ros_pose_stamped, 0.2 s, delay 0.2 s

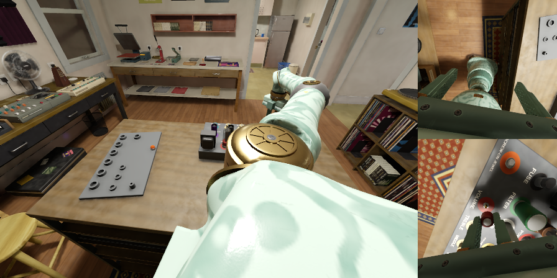R -18 -813 127, 0 0 -100, -80 60 0, 23. L 409 13 375, 0 0 -100, 0 -100 0, 110. Base. Head -72 39. Camera 75 -73 544, 24 -74 -63, -95 -31 0
right_pose: {position: {x: -0.0183, y: -0.8130, z: 0.1274}, orientation: {x: 0.449, y: -0.893, z: 0.001, w: 0.001}}
right_gripper: {position: 0.0234}
left_pose: {position: {x: 0.4093, y: 0.0128, z: 0.3746}, orientation: {x: 1.000, y: 0.000, z: 0.001, w: 0.001}}
left_gripper: {position: 0.1100}
base: {forward: 0.0000, left: 0.0000, turn_left: 0.000}
head: {pan: -1.257, tilt: 0.682}

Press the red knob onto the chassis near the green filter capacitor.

right_pose: {position: {x: -0.0186, y: -0.8145, z: 0.1227}, orientation: {x: 0.449, y: -0.894, z: 0.001, w: 0.002}}
right_gripper: {position: 0.0001}
left_pose: {position: {x: 0.4091, y: 0.0131, z: 0.3746}, orientation: {x: 1.000, y: 0.000, z: 0.001, w: 0.001}}
base: {forward: 0.0001, left: 0.0000, turn_left: 0.000}
